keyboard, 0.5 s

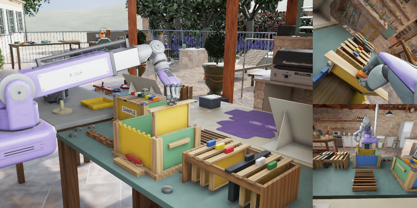R 66 320 1272, -5 100 3, 63 6 -77, 9, tips 15 34 123, 22 57 122, 4 58 123, -12 66 120, -28 68 108. Base. Camera 1398, 0 25 97, 100 0 0

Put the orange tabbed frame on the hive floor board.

> f73 x9
